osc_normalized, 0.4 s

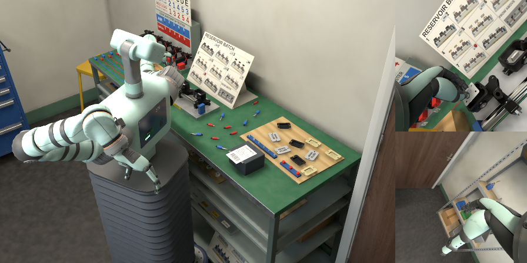R 353 -433 504, 0 0 -100, 100 0 0, 81, tips 13 -10 103, 18 89 104, 3 90 105. L -312 710 133, 0 1 -100, -45 -89 0, 2, tips 13 -33 105, 20 -48 105, 5 -47 106. Base. Camera 899 -1059 1284, -40 69 -60, 88 48 -4

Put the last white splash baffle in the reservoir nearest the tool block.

[0.000, 0.000, 0.000, 0.000, 0.000, 0.000, -1.00, 0.000, 0.000, 0.000, 0.000, 0.000, 0.000, 0.000, 0.000, 0.000, 0.000, 0.000, -0.061, 0.000, 0.000, 0.000, 1.00, 0.000, 0.000, 0.000, 0.000, 0.000, 0.000, 0.000, 0.000, 0.000, 0.000, 0.000, 0.000]
